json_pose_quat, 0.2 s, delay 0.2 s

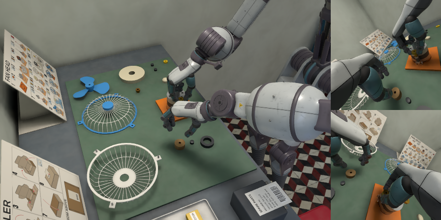R 556 -76 106, 0 3 -100, 97 -23 -1, 6, tips 21 38 153, 25 74 154, 9 54 88. L 632 73 103, 14 -16 -98, -65 73 -21, 44, tips 21 -26 153, 34 -90 154, 9 -90 154. Base. Camera 943 701 844, -28 -68 -68, -92 40 -2
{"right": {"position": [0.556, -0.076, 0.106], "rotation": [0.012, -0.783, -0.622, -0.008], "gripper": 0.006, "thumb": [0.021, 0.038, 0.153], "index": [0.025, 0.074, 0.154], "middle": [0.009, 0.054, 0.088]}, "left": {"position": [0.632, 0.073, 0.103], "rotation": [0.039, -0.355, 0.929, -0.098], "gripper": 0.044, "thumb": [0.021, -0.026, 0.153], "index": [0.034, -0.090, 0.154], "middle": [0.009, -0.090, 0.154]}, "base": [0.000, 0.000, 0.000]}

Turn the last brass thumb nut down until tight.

{"right": {"position": [0.556, -0.077, 0.108], "rotation": [0.005, -0.827, -0.562, -0.004], "gripper": 0.000, "thumb": [0.024, 0.054, 0.149], "index": [0.026, 0.063, 0.150], "middle": [0.009, 0.054, 0.081]}, "left": {"position": [0.632, 0.072, 0.103]}}
